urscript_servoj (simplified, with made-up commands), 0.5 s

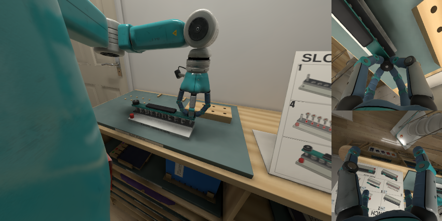R joints 128 61 -104 112 -54 76 155, 384 -167 317, 0 0 -100, 0 100 0, 126, tips 0 -73 123, 72 0 123, 0 72 123, -72 0 123. L joints 49 65 -52 122 -103 93 103, 376 282 92, 1 1 -100, 78 62 1, 21, tips 0 17 123, 17 0 122, 0 -17 122, -17 0 122. Torso joints 483. Base. Head 55 28. Camera 129 75 264, 51 72 -47, 82 -57 0
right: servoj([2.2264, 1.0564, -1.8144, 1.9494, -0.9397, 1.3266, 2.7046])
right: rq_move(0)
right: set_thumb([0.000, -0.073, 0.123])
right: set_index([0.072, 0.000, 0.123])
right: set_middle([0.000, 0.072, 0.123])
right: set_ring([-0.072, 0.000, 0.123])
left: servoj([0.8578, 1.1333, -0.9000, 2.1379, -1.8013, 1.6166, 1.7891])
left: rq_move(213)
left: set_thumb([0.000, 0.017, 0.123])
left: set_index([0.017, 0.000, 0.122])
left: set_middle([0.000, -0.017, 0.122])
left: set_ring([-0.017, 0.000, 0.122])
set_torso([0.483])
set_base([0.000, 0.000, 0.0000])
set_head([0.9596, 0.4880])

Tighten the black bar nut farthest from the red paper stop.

right: servoj([2.2262, 1.0577, -1.8147, 1.9503, -0.9400, 1.3262, 2.7042])
left: servoj([0.9090, 1.1620, -0.9682, 2.1425, -1.7817, 1.5637, 0.6967])
left: rq_move(243)
left: set_thumb([0.000, 0.006, 0.117])
left: set_index([-0.001, 0.000, 0.112])
left: set_middle([0.000, 0.000, 0.114])
left: set_ring([-0.001, 0.000, 0.114])
set_base([0.000, 0.000, 0.0003])
set_head([0.9576, 0.4877])
